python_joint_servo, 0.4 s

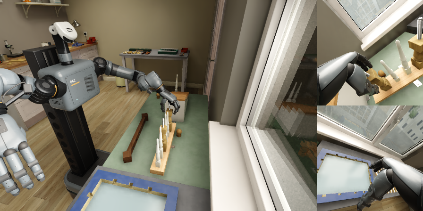R joints 43 134 -41 111 108 -54 34, 471 -546 383, 0 0 -100, 91 -42 0, 96, tips 17 -13 122, 29 106 123, 6 107 125, -18 107 121. L joints 53 43 -47 104 36 -87 64, 644 107 185, -1 -1 -100, -100 -10 1, 54, tips 17 -12 123, 27 -82 124, 6 -82 125, -13 -40 67. Torso joints 575. Base. Camera 872 -683 703, -30 81 -50, 94 34 -2
right.servo_j([0.743, 2.341, -0.712, 1.941, 1.879, -0.948, 0.590])
right.gripper.move(0.096)
right.move_thumb(0.017, -0.013, 0.122)
right.move_index(0.029, 0.106, 0.123)
right.move_middle(0.006, 0.107, 0.125)
right.move_ring(-0.018, 0.107, 0.121)
left.servo_j([0.929, 0.752, -0.829, 1.823, 0.636, -1.523, 1.120])
left.gripper.move(0.054)
left.move_thumb(0.017, -0.012, 0.123)
left.move_index(0.027, -0.082, 0.124)
left.move_middle(0.006, -0.082, 0.125)
left.move_ring(-0.013, -0.040, 0.067)
torso.move(0.575)
base.move(0.000, 0.000, 0.000)

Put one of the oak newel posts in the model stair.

right.move_index(0.029, 0.106, 0.124)
left.servo_j([0.933, 0.753, -0.825, 1.821, 0.640, -1.526, 1.116])
left.gripper.move(0.040)
left.move_thumb(0.017, -0.019, 0.123)
left.move_index(0.026, -0.074, 0.124)
left.move_middle(0.006, -0.074, 0.125)
left.move_ring(-0.013, -0.040, 0.066)
